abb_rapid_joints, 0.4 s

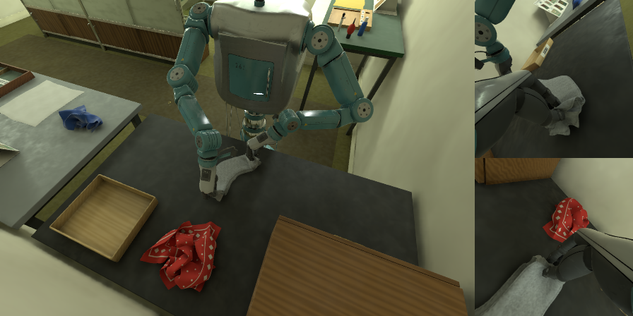R joints 74 -3 -83 48 46 -60 52, 605 35 53, -14 2 -99, 98 13 -13, 4, tips 15 35 126, 22 54 126, 4 54 126. L joints 25 48 -49 126 35 -51 14, 388 115 57, 10 -12 -99, -66 73 -16, 1, tips 14 -33 125, 20 -49 125, 3 -48 126. Torso joints 323. Base. Camera 923 267 781, -55 -23 -80, -38 93 0
T_ROB_R: MoveAbsJ [74.4,-3.0,-82.8,48.2,46.4,-59.8,52.3], vmax, fine, tool0;
T_ROB_R: g_MoveTo 4.2;
T_ROB_R: Set_thumb [15.2,34.8,125.9];
T_ROB_R: Set_index [21.7,54.0,126.3];
T_ROB_R: Set_middle [4.0,54.0,126.4];
T_ROB_L: MoveAbsJ [25.4,48.5,-49.5,126.4,35.5,-51.1,13.7], vmax, fine, tool0;
T_ROB_L: g_MoveTo 0.9;
T_ROB_L: Set_thumb [13.9,-32.6,125.3];
T_ROB_L: Set_index [20.3,-49.4,125.3];
T_ROB_L: Set_middle [2.9,-47.6,126.2];
Set_torso [322.6];
Set_base [0.0,0.0,0.0];

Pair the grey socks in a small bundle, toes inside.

T_ROB_R: MoveAbsJ [74.5,-2.1,-81.5,49.0,48.5,-60.6,51.0], vmax, fine, tool0;
T_ROB_R: g_MoveTo 0.0;
T_ROB_R: Set_thumb [16.3,55.2,119.1];
T_ROB_R: Set_index [20.4,42.8,122.2];
T_ROB_R: Set_middle [4.4,47.4,123.3];
T_ROB_L: MoveAbsJ [32.0,30.9,-49.0,117.0,23.1,-65.0,24.4], vmax, fine, tool0;
T_ROB_L: g_MoveTo 0.0;
T_ROB_L: Set_thumb [16.0,-51.6,119.3];
T_ROB_L: Set_index [19.7,-39.6,121.8];
T_ROB_L: Set_middle [4.4,-42.3,123.2];
Set_base [0.1,0.1,0.0];
